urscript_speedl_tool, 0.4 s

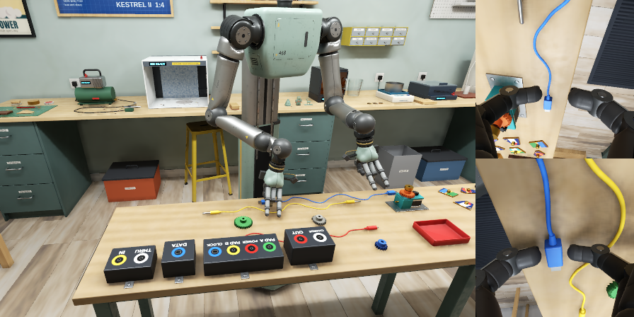R 117 624 914, -20 98 -7, 12 -5 -99, 25, tips 0 -22 129, 23 100 132, 0 20 131, -23 98 133. L 529 545 978, 21 98 -4, -13 7 99, 25, tips 0 22 129, 23 -98 133, 0 -20 131, -23 -102 129. Base. Camera 631, 0 43 91, 100 0 0

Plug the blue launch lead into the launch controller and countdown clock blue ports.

speedl(in_tool([0.005, -0.002, 0.031, 0.00, 0.00, 0.00]), a=5) # right
rq_move(205) # right
set_thumb([0.000, 0.000, 0.000]) # right
set_index([0.000, 0.000, 0.000]) # right
set_middle([0.000, 0.000, 0.000]) # right
set_ring([0.000, 0.000, 0.000]) # right
speedl(in_tool([0.000, 0.001, -0.001, 0.00, 0.00, 0.00]), a=5) # left
rq_move(205) # left
set_thumb([0.000, 0.000, 0.000]) # left
set_index([0.000, 0.002, 0.002]) # left
set_middle([0.000, 0.000, 0.000]) # left
set_ring([0.000, 0.000, 0.000]) # left
set_base([0.000, 0.000, 0.000])
